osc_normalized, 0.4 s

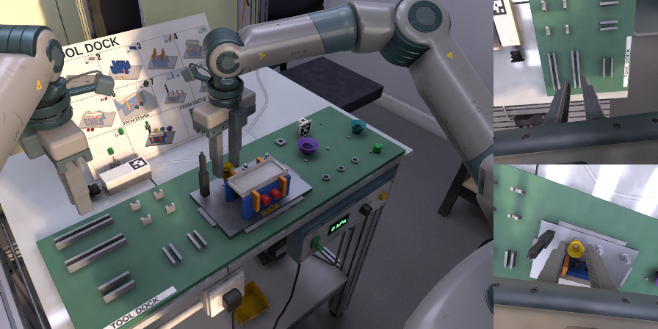R 592 47 937, 0 1 -100, 19 -98 -1, 38. L 584 346 1015, 0 0 -100, -100 -8 0, 22. Base. Camera 60 400 1485, 60 -46 -65, -60 -80 2

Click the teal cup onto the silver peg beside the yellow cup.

[-0.005, -0.036, 0.137, -0.004, 0.006, -0.007, 0.32, 0.000, 0.000, 0.000, 0.000, 0.000, 0.000, 0.66, 0.000, 0.000, 0.000]
